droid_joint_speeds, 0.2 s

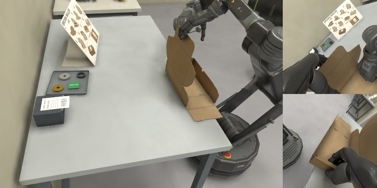R joints 49 37 -65 99 73 -70 -35, 404 -100 847, -1 -18 -98, 6 98 -18, 5, tips 16 40 123, 21 59 125, 4 60 125, -12 61 121, -28 60 109. L joints 85 29 -77 119 52 -87 69, 440 19 1079, 7 -2 -100, -95 30 -7, 88, tips 15 4 125, 21 -99 125, 4 -98 125, -12 -99 122, -28 -99 105. Torso joints 350. Base. Camera 925 904 1551, -21 -73 -65, -97 24 4

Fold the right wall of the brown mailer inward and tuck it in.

[0.00, 0.01, -0.01, 0.05, -0.06, 0.00, 0.08, 1.00, 0.000, 0.000, 0.000, 0.000, 0.000, 0.000, 0.000, 0.000, 0.000, 0.000, 0.000, 0.000, 0.000, 0.000, 0.000, 0.00, 0.01, 0.00, 0.00, -0.01, 0.03, -0.03, 0.09, 0.000, 0.000, 0.000, 0.000, 0.000, 0.000, 0.000, 0.000, 0.000, 0.000, 0.000, 0.000, 0.000, 0.000, 0.000, 0.000, 0.000, 0.000, 0.00]
